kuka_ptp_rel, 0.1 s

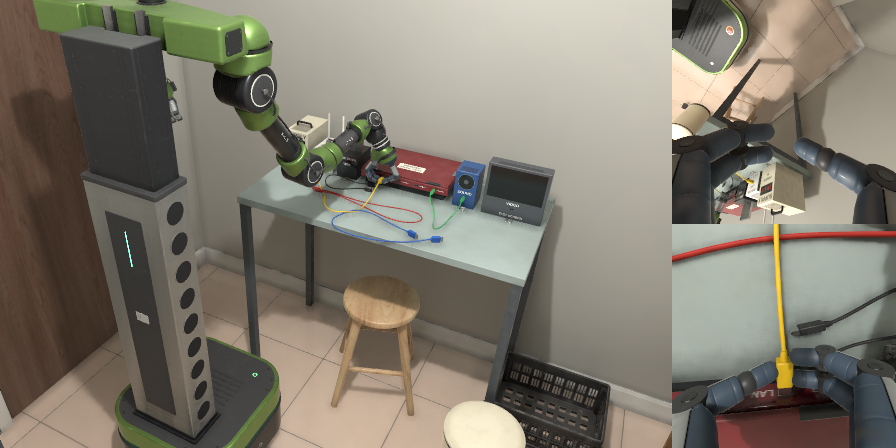R joints 10 29 74 -33 -89 -106, 653 -372 32, 7 8 -99, -7 99 8, 9, tips 0 -13 128, 12 13 130, -12 13 131. L joints 27 4 141 6 -102 -158, 440 340 201, 19 -24 -95, 78 62 0, 18, tips 0 18 129, 12 -17 130, -12 -17 130. Torso joints 636. Base. Camera -1054 -1041 1003, 76 37 -53, 46 -89 2

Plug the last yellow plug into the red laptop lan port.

R: PTP_REL {A1 -0.04, A2 0.30, A3 -0.54, A4 -0.02, A5 0.17, A6 0.16}
R: GRIP(0.0)
L: PTP_REL {A1 -0.03, A2 0.02, A3 -0.05, A4 -0.02, A5 0.01, A6 0.01}
